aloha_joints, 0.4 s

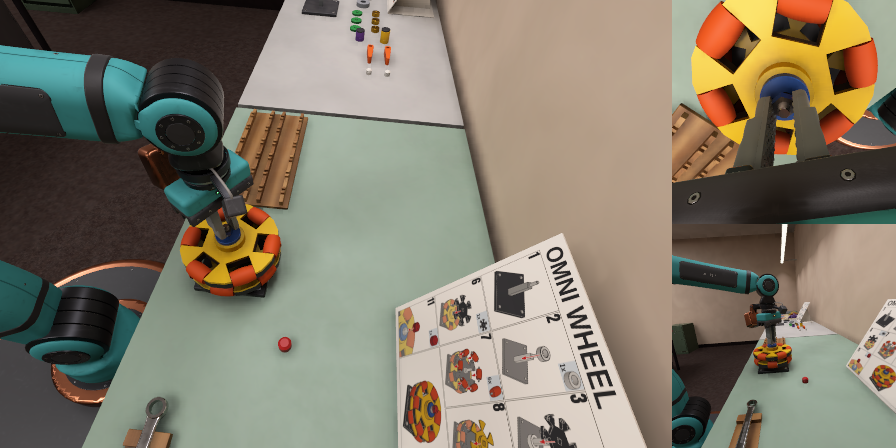R joints -11 -22 123 0 79 -131, 424 73 122, 0 0 -100, -62 -79 0, 16. Camera 590 -260 581, 3 60 -80, 100 2 5
[-0.195, -0.378, 2.146, 0.003, 1.372, -2.280, 0.14]

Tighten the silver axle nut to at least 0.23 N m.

[-0.198, -0.379, 2.146, 0.002, 1.372, -1.786, 0.00]
